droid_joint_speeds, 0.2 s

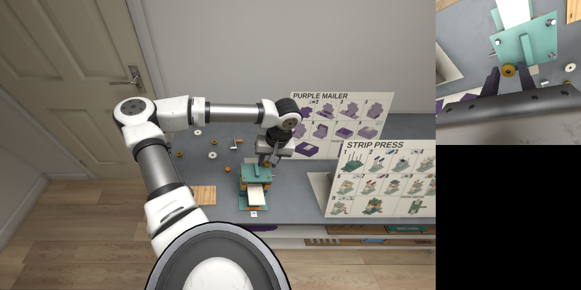R joints -36 95 91 124 86 87 97, 596 -175 151, -1 0 -100, 10 100 0, 36. Torso joints 683. Base. Head 0 50. Camera 247 0 670, 64 0 -77, 0 -100 0

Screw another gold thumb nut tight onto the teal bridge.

[-0.01, 0.08, -0.13, 0.00, -0.14, 0.07, 0.01, 0.68, 0.001, 0.000, 0.000, 0.00, 0.00, 0.00]
